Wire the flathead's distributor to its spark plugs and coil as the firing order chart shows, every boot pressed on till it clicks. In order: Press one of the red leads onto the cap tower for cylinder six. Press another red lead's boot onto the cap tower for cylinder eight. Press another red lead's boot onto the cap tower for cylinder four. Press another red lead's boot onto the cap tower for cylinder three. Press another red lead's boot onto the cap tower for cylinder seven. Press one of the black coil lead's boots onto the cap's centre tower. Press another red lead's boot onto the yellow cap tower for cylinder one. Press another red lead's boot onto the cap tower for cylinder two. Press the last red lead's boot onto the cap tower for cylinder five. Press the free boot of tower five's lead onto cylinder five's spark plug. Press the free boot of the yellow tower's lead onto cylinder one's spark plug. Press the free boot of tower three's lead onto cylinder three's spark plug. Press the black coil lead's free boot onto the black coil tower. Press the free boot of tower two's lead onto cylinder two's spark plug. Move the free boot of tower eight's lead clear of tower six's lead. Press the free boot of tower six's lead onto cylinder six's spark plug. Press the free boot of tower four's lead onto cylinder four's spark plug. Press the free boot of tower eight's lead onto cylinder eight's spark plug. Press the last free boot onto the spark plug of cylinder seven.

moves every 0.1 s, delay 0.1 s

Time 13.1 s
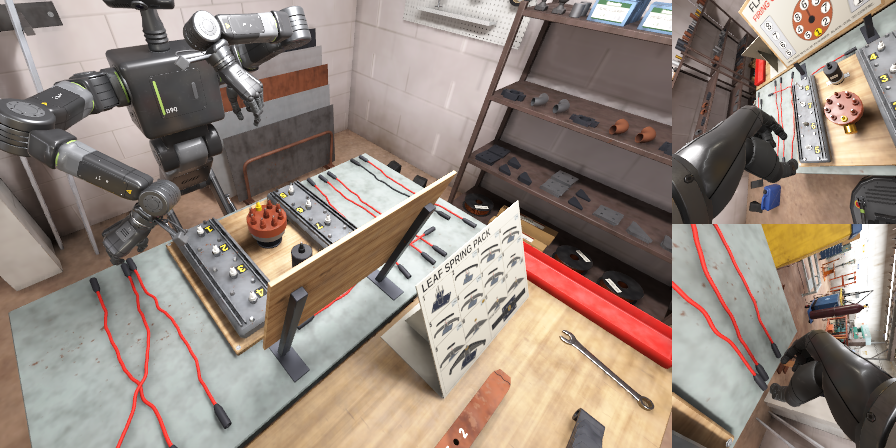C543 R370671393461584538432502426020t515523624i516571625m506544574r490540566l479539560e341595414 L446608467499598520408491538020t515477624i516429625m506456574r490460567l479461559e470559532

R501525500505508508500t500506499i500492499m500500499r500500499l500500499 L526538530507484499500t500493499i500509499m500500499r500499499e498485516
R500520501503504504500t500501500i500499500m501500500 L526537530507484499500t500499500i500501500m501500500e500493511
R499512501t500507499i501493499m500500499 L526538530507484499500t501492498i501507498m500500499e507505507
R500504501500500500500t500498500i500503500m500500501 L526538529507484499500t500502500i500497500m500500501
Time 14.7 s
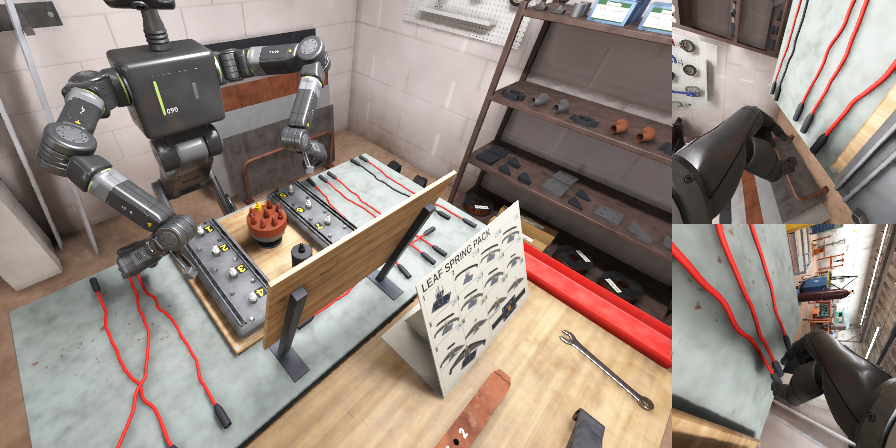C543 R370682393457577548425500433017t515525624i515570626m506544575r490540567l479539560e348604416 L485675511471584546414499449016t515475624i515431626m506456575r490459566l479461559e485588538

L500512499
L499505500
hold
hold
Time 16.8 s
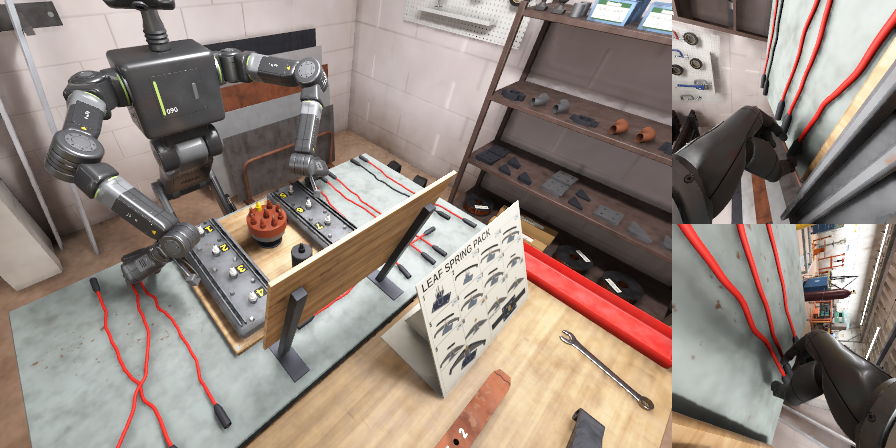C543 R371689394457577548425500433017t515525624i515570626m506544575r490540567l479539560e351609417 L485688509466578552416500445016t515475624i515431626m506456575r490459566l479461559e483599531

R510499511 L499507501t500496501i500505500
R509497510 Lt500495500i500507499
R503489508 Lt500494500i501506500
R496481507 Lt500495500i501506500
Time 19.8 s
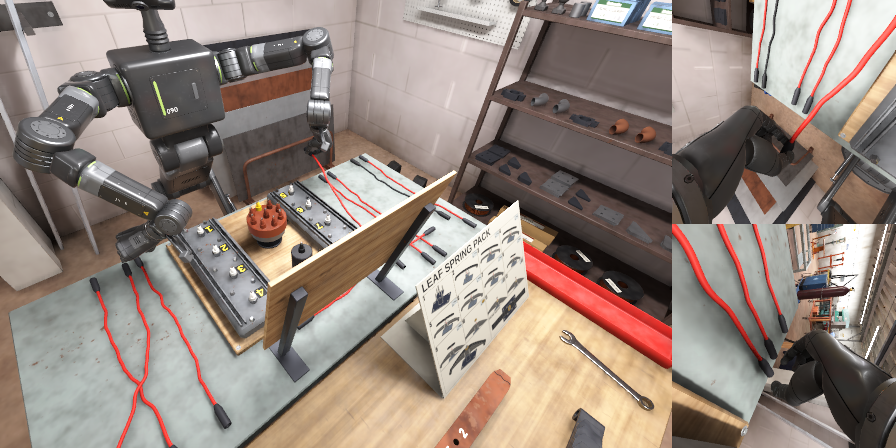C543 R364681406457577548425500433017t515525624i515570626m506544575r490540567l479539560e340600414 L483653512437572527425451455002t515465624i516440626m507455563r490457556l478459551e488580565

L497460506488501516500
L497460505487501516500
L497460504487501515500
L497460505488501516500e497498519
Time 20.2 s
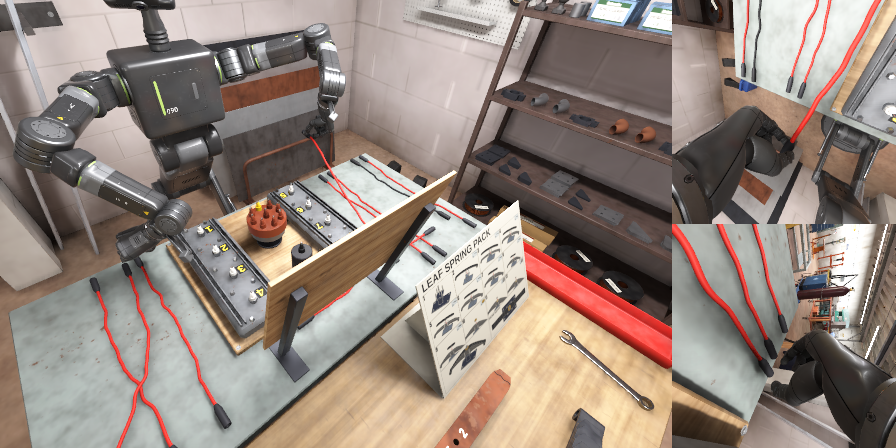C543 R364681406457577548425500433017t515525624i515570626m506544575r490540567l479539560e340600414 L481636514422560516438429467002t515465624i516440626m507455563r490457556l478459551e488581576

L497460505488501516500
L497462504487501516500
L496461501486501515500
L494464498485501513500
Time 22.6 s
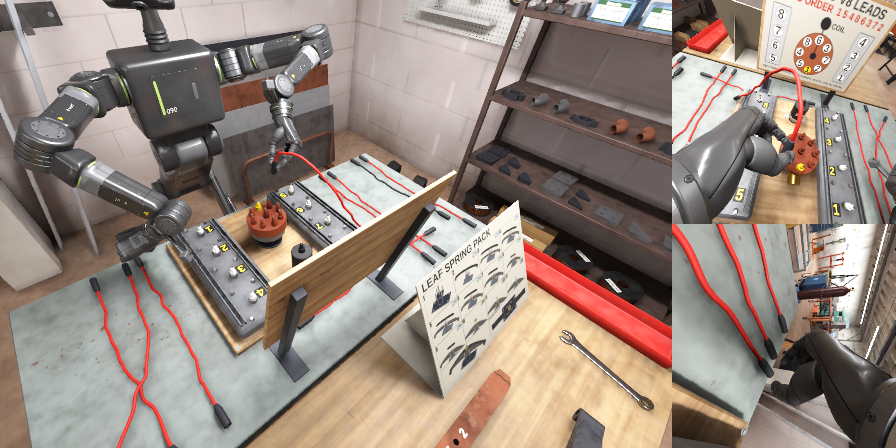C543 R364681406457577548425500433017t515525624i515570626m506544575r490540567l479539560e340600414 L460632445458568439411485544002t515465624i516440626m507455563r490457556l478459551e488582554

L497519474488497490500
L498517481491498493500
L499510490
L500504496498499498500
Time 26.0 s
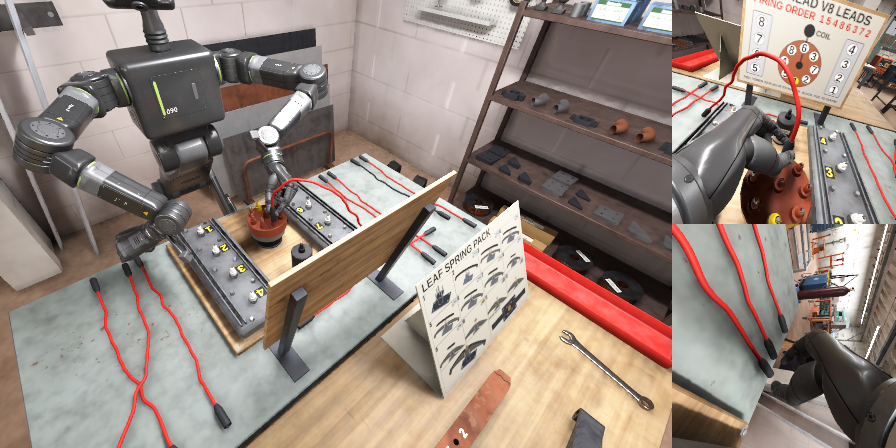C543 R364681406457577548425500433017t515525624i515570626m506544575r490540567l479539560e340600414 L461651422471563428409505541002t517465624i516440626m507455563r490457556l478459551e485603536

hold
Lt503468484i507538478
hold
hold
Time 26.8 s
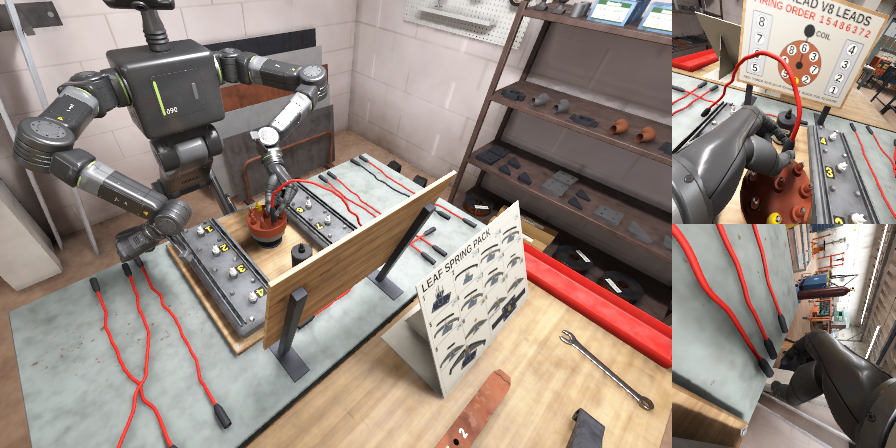C543 R364681406457577548425500433017t515525624i515570626m506544575r490540567l479539560e340600414 L461652422471562427409506541002t517464623i517440626m507455563r490457556l478459551e485604536

hold
hold
Lt502466483i506536480
L498509501
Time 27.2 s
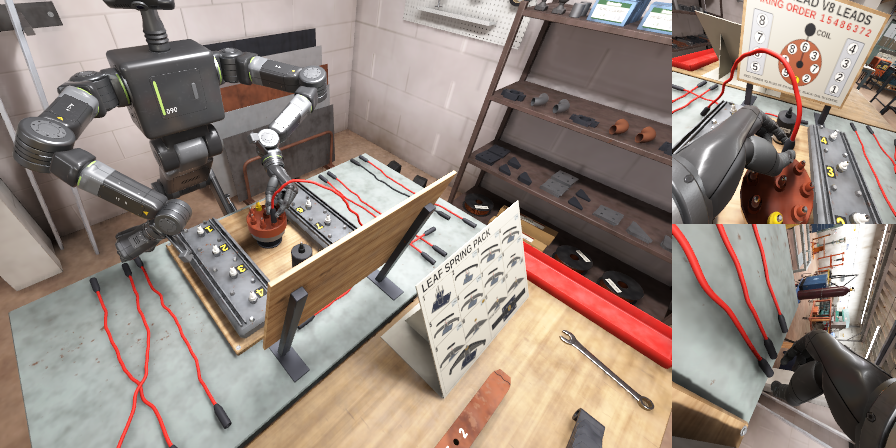C543 R364681406457577548425500433017t515525624i515570626m506544575r490540567l479539560e340600414 L461653423471562427409506541002t518464623i517440626m507455563r490457556l478459551e485605536

L499503501
L499498501
L500497501
L500497501
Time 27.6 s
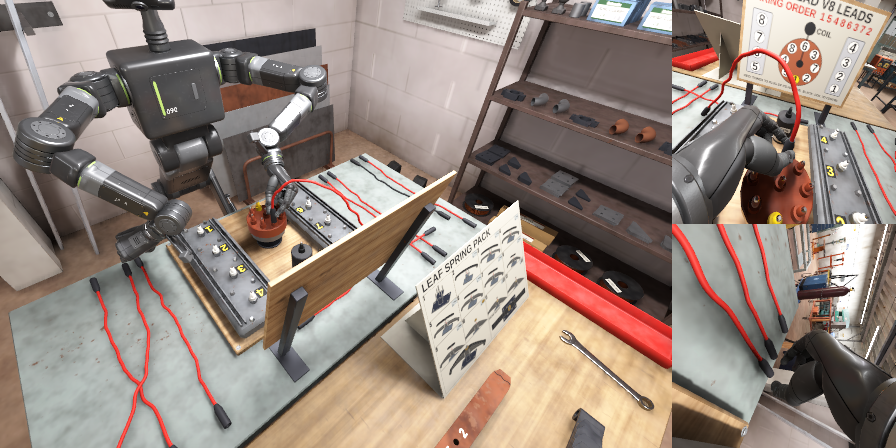C543 R364681406457577548425500433017t515525624i515570626m506544575r490540567l479539560e340600414 L461652422471563428409505541002t516465624i516440626m507455563r490457556l478459551e485604536

hold
L499497501
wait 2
L500499502t503475490i504527488
Lt501492498i501508498
Lt500501500i500499500
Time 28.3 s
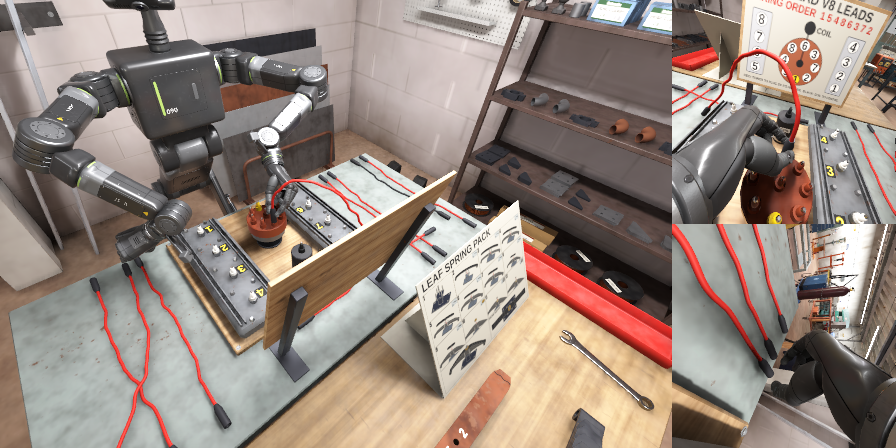C543 R364681406457577548425500433017t515525624i515570626m506544575r490540567l479539560e340600414 L461652422471563428409505541002t516465624i517440626m507455563r490457556l478459551e485604536

L499500501t500501500i499499500
Lt500501499i500499499
Lt500502499i500498499
Lt500506500i500495500m500500502r500501502l500501501
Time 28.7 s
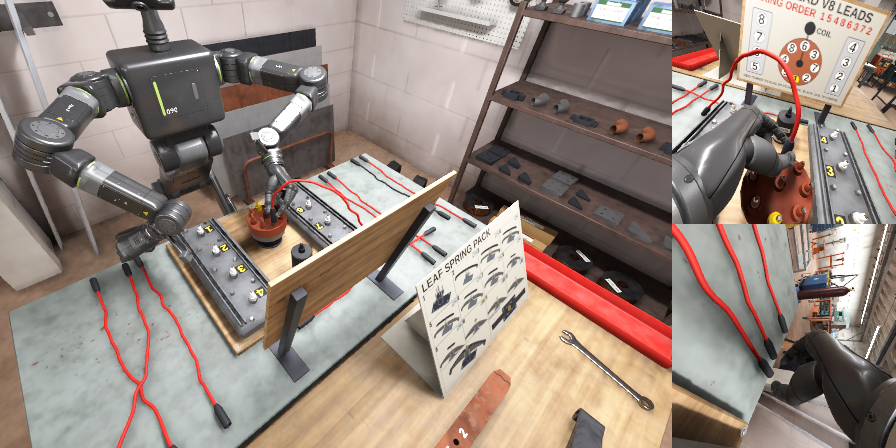C543 R364681406457577548425500433017t515525624i515570626m506544575r490540567l479539560e340600414 L461652422471563428409505541006t516467624i516437626m507455563r490457556l478459551e485604536

Lt499507501i499494500m500502504r500501504l501502505
Lt499505501i499496500m500500506r500502507l500501504
Li499499500m500500506l500501503
Lm500500506r500500503l500501504
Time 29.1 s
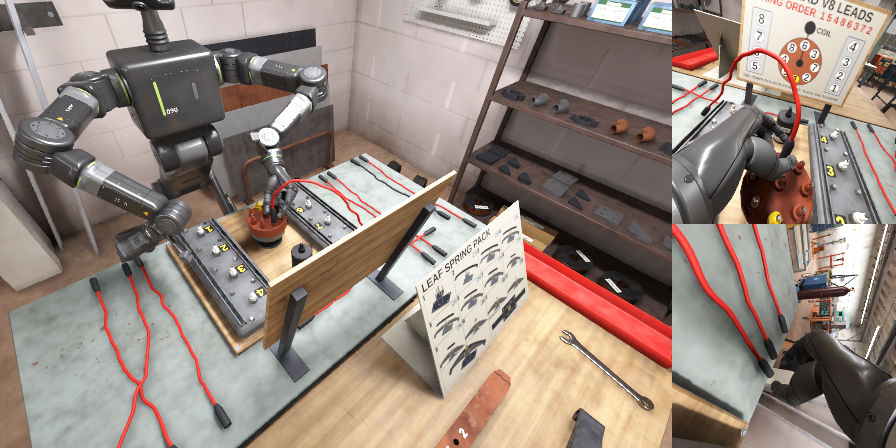C543 R364681406457577548425500433017t515525624i515570626m506544575r490540567l479539560e340600414 L461652422471563428409505541015t515474624i515432626m507456568r490459561l478460555e485604536

L501497503m500501505r500500502
L504490510r500500502l501500504e503491508
L507483520501499500500t500502500i500499500r500500502l501500502e506484516
L508477531505497501500m499500501r500500502e508476524
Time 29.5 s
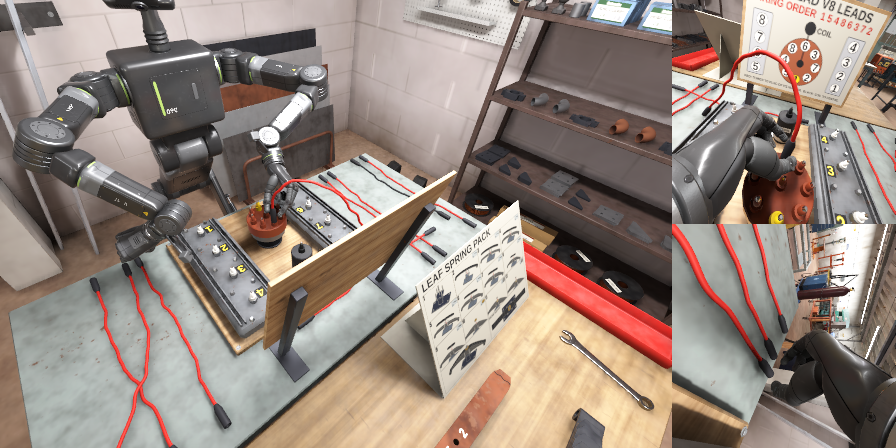C543 R364681406457577548425500433017t515525624i515570626m506544575r490540567l479539560e340600414 L462650425471563428409505541014t515474624i515432626m507457573r490459564l479461559e486601539

L507475539510495502500e506470525
Re502498501 L506472543514493502500m500500501e503463525
L504475544517491502500e500463521
L502479544519491503500e498467519
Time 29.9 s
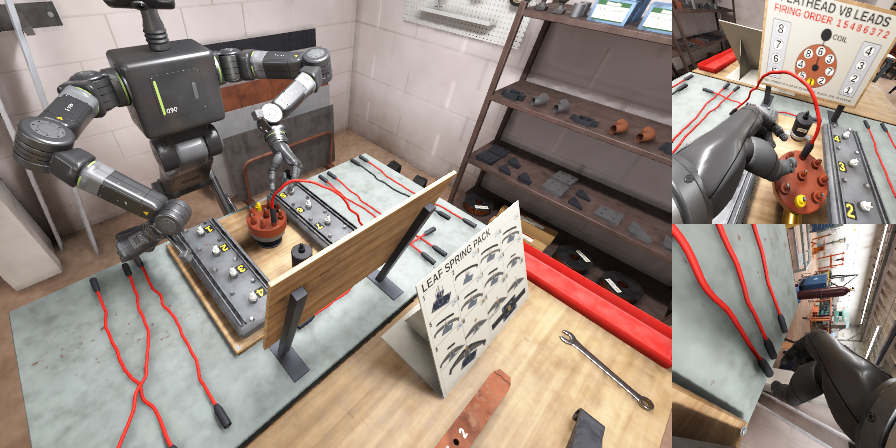C543 R364681406457577548425500433017t515525624i515570626m506544575r490540567l479539560e340600414 L465640441475573436406497533017t515476624i515431626m506457574r490459566l479461559e488587550

L502479543519491503500e496470517
L504477543519491503500
L504480543519490503500
L506485541519490503500
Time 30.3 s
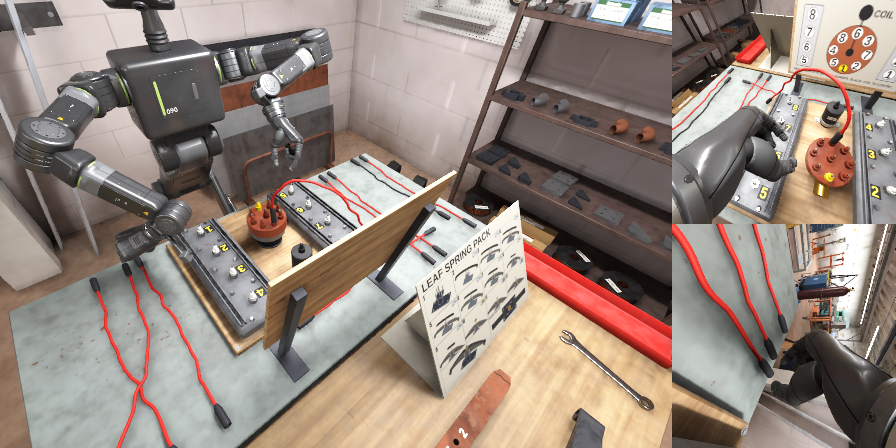C543 R364681406457577548425500433017t515525624i515570626m506544575r490540567l479539560e340600414 L467633459479586454403486518017t515476624i515431626m507457574r490459566l479461559e487577557

L508490541519491503500
L512496538519491503500
L515502537519490502500e498492507
L518509536519490502500e499496505
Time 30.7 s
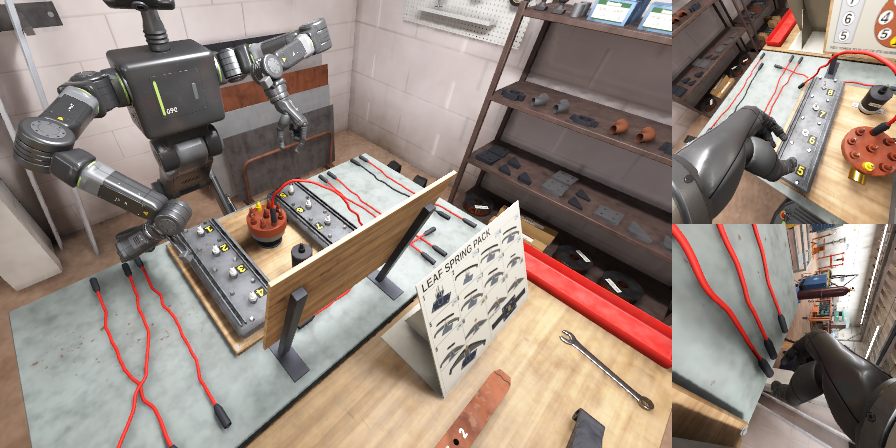C543 R364681406457577548425500433017t515525624i515570626m506544575r490540567l479539560e340600414 L471630476480595474402479500017t515476624i515431626m507457574r490459566l479461559e486573562

L521514535519490503500e501502504
L523520533519490503500e502505502
L524523532518491502500
L524525532518491502500
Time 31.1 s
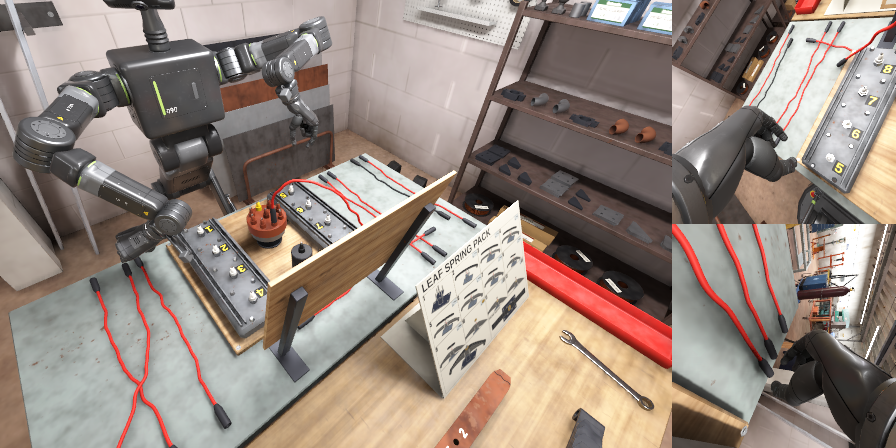C543 R364681406457577548425500433017t515525624i515570626m506544575r490540567l479539560e340600414 L480637491478597497405478480017t515476624i515431626m507457574r490459566l479461559e486574564

L524525531518491503500
L524525531518491503500
L524526531519490502500
L522528528518490502500e502510488
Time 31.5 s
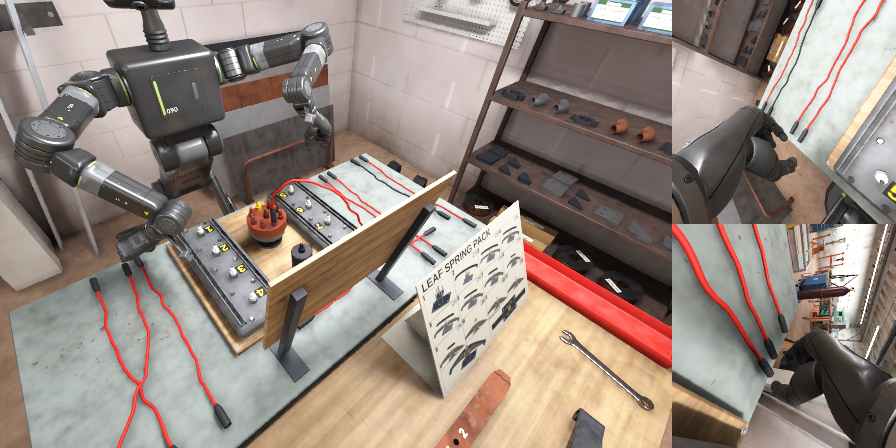C543 R364681406457577548425500433017t515525624i515570626m506544575r490540567l479539560e340600414 L490648505472594519409481463017t515476624i515431626m507457574r490459566l479461559e488580563

L519531524518491502500
L514535518518491502500
L509540512518491502500
L504544506518491502500
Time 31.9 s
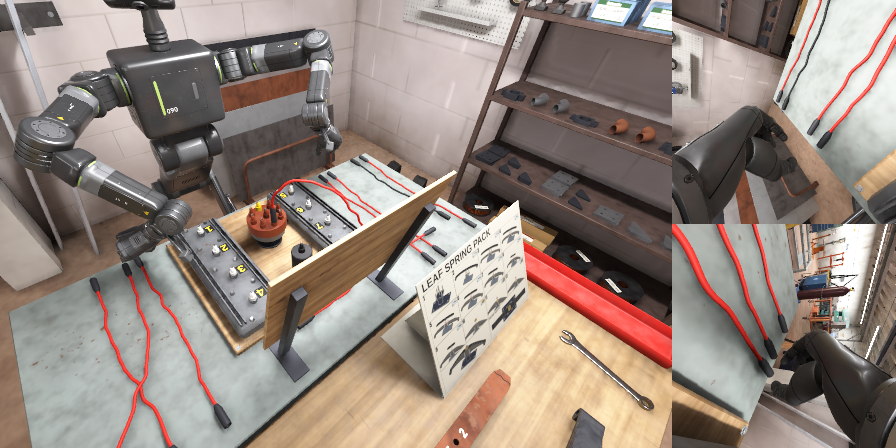C543 R364681406457577548425500433017t515525624i515570626m506544575r490540567l479539560e340600414 L497662515465585538416489446017t515476624i515431626m507457574r490459566l479461559e489587553

L501545502516491502500
L499537501511494501500
L498527501506497500500e495520480
L498514501503499500500e496509488
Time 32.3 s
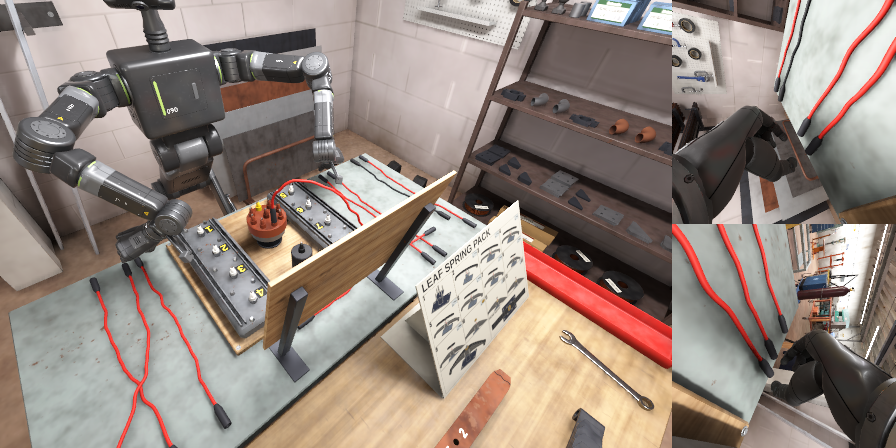C543 R364681406457577548425500433017t515525624i515570626m506544575r490540567l479539560e340600414 L498679516458575551423499437017t515476624i515431626m507457574r490459566l479461559e487599541

L499506501
L500501501
hold
hold
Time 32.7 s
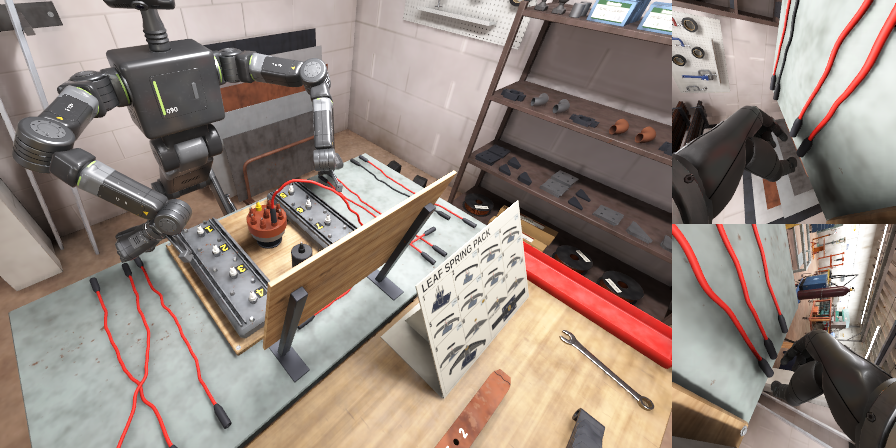C543 R364681406457577548425500433017t515525624i515570626m506544575r490540567l479539560e340600414 L497682517457574552423500436017t515476624i515431626m507457574r490459566l479461559e486600539

hold
hold
L499504500497501498500t500499500i500501500
L498509499496502496500
L498512499496502497500
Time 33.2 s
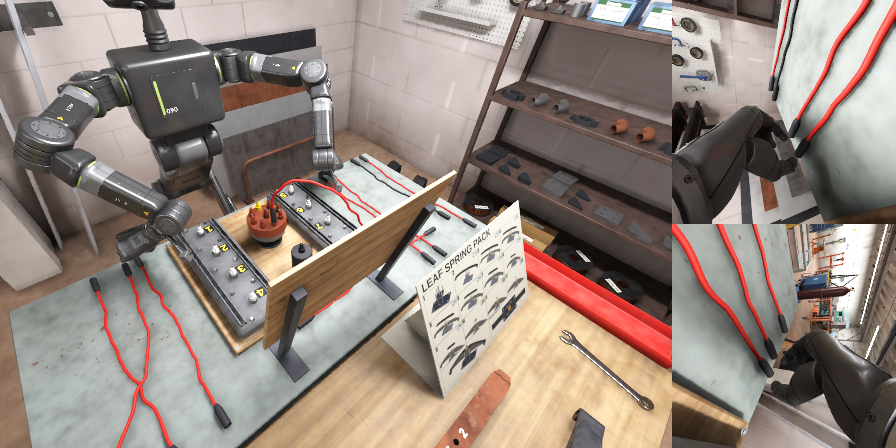C543 R364681406457577548425500433017t515525624i515570626m506544575r490540567l479539560e340600414 L497684516460577550422500437016t515475624i515431626m507457574r490459566l479461559e487600540

L499512499498501498500
L500512500
L500510500
L499506500
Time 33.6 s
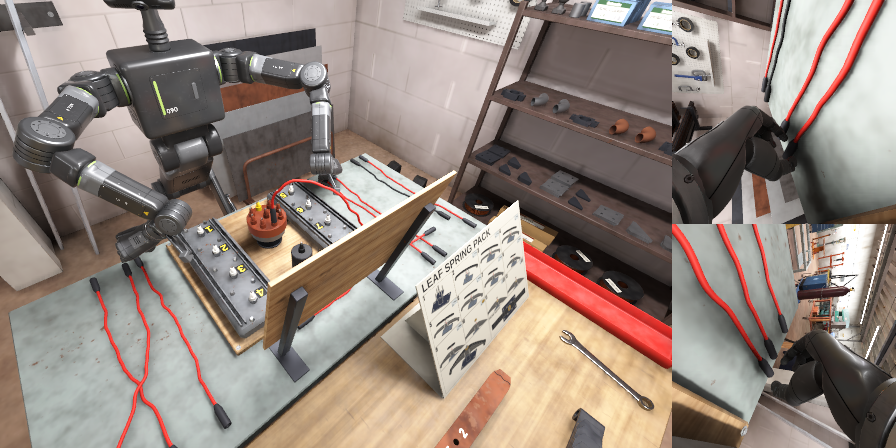C543 R364681406457577548425500433017t515525624i515570626m506544575r490540567l479539560e340600414 L497689516461578549422500438016t515475624i515431626m507457574r490459566l479461559e486603539

hold
hold
Lt500497500i500504500
Lt500496500i500506499
Lt501484496i502517495m500500498r500500498l500499498
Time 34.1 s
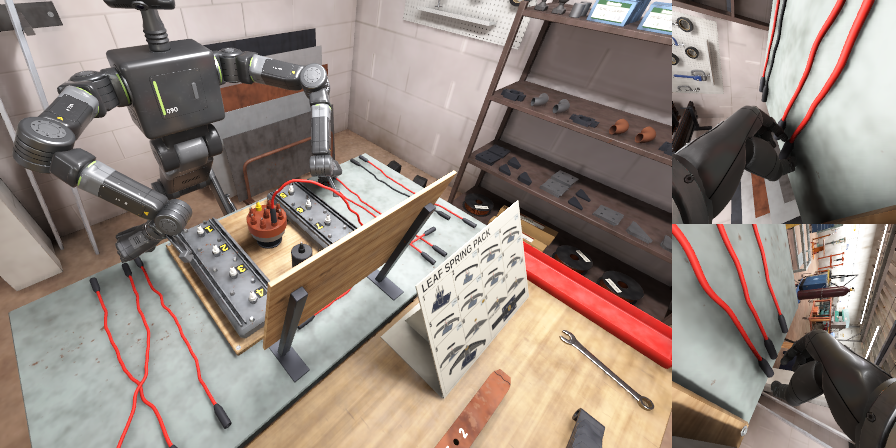C543 R364681406457577548425500433017t515525624i515570626m506544575r490540567l479539560e340600414 L497690516462578549422500438013t515474624i515433626m507457574r490459566l479461559e486604539

L500499501t500499500i500502500m500499500r500500501l500499500
Lt501492498i501508498m500500498r500500499l500500499
Lt502481493i503519492m500500497r500500498l500500498
Lt504468485i506531483
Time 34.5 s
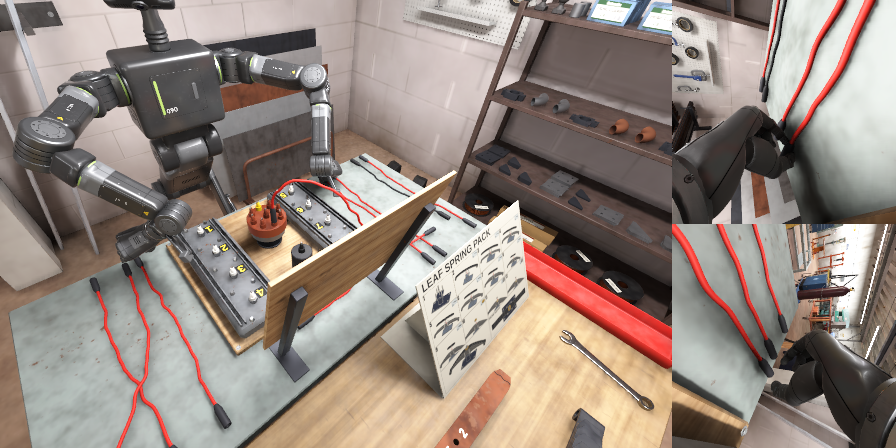C543 R364681406457577548425500433017t515525624i515570626m506544575r490540567l479539560e340600414 L497690516462578549422500438004t515468624i516441624m507456573r490460565l479461559e486604539

Lt504468485m500500497r500500497l501499497
Lt504468485i506530484m500500497r500500497
Lm500500497l501499498
Lm500500497r500500497l500500498
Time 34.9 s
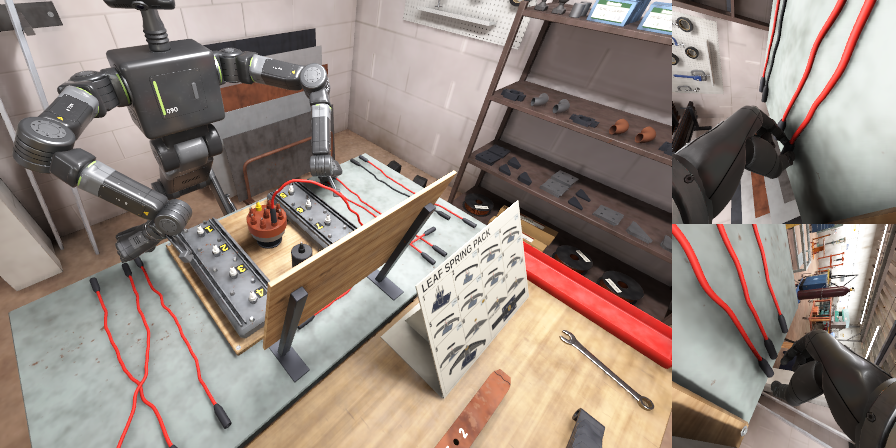C543 R364681406457577548425500433017t515525624i515570626m506544575r490540567l479539560e340600414 L497690516462578549422500438002t516466623i516442624m507456569r490460561l479460555e486604539

Lm500500497l500500498
L500497501
L500491501i506531484m500500497r500499498l500499498
L499484501
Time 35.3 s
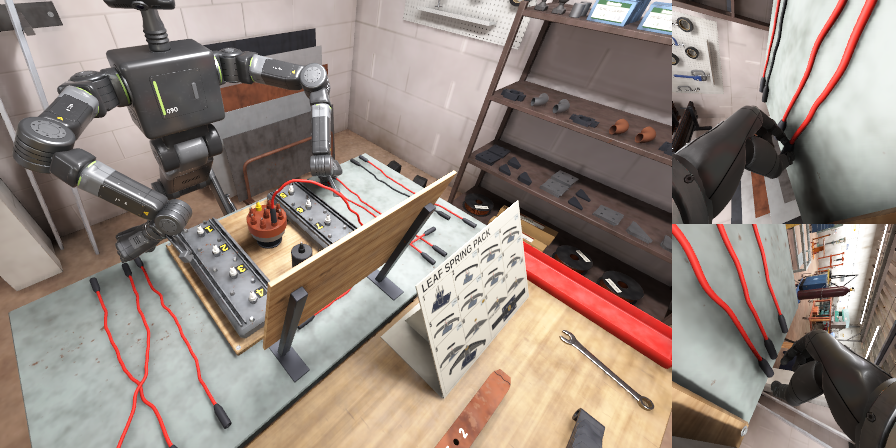C543 R364681406457577548425500433017t515525624i515570626m506544575r490540567l479539560e340600414 L498688516462578549422500438002t515466623i516442624m507456565r490459558l479460553e486603539

L499482501
L499484501m500499499r499499498l500499499
L499489501
L499494501
